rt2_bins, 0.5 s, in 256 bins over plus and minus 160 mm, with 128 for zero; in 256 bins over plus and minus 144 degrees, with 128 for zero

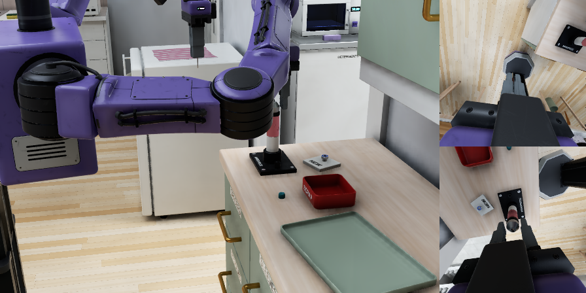R 508 -70 142, 0 1 -100, -99 14 0, 34. L 403 157 216, 0 0 -100, 0 -100 0, 5. Base. Camera 90 -1077 467, 26 89 -36, 96 -29 -2

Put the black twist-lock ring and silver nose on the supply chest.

0 128 128 122 128 128 128 163 128 128 128 128 128 128 255 128 128 128
